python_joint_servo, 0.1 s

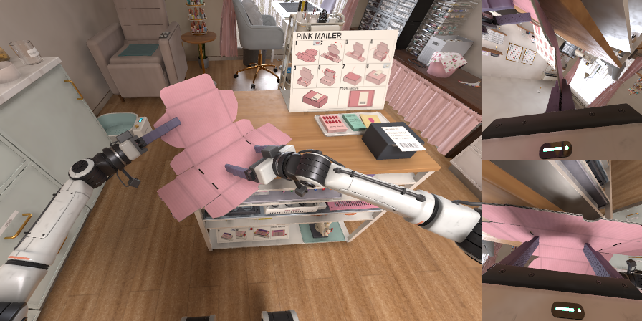R joints 46 39 -69 106 27 -39 36, 571 -37 723, 66 52 -54, -62 79 0, 116. L joints 21 30 -15 80 124 -39 -51, 640 172 822, 68 -73 8, 62 51 -59, 2. Torso joints 215. Base. Head -3 48. Camera 148 -4 1182, 67 -4 -74, -5 -100 0
right.servo_j([0.810, 0.688, -1.198, 1.851, 0.471, -0.684, 0.630])
right.gripper.move(0.116)
left.servo_j([0.370, 0.517, -0.260, 1.397, 2.160, -0.686, -0.895])
left.gripper.move(0.002)
torso.move(0.215)
base.move(0.000, 0.000, 0.000)
head.move(-0.053, 0.838)

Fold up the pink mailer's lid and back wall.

right.servo_j([0.813, 0.686, -1.205, 1.843, 0.483, -0.690, 0.627])
left.servo_j([0.296, 0.517, -0.230, 1.561, 2.074, -0.667, -1.075])
left.gripper.move(0.000)
